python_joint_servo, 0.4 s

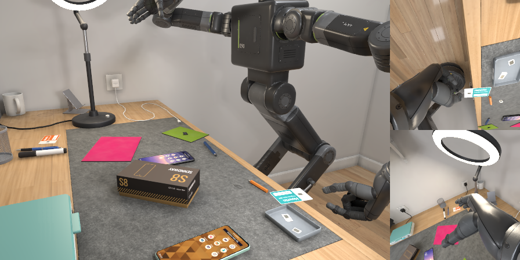R joints 100 39 -68 127 -127 94 -42, 473 -59 424, 47 62 -62, 79 -62 -2, 96, tips 15 -12 123, 21 106 124, 4 106 125, -13 107 122, -28 104 102. L joints -1 83 -41 46 148 -79 54, 241 611 14, 37 -88 -29, 24 -22 95, 13, tips 15 -27 125, 15 -66 125, 6 -44 74, -10 -41 66, -21 -39 60. Torso joints 279. Camera 765 1015 377, -39 -86 -32, -91 41 1
right.servo_j([1.754, 0.672, -1.185, 2.218, -2.225, 1.643, -0.737])
right.gripper.move(0.096)
right.move_thumb(0.015, -0.012, 0.123)
right.move_index(0.021, 0.106, 0.124)
right.move_middle(0.004, 0.106, 0.125)
right.move_ring(-0.013, 0.107, 0.122)
right.move_little(-0.028, 0.104, 0.102)
left.servo_j([-0.018, 1.450, -0.708, 0.809, 2.587, -1.378, 0.946])
left.gripper.move(0.013)
left.move_thumb(0.015, -0.027, 0.125)
left.move_index(0.015, -0.066, 0.125)
left.move_middle(0.006, -0.044, 0.074)
left.move_ring(-0.010, -0.041, 0.066)
left.move_little(-0.021, -0.039, 0.060)
torso.move(0.279)

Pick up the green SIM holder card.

right.servo_j([1.752, 0.673, -1.186, 2.219, -2.226, 1.642, -0.736])
left.servo_j([-0.058, 1.293, -0.571, 0.613, 2.707, -1.473, 0.799])
left.move_index(0.015, -0.067, 0.125)
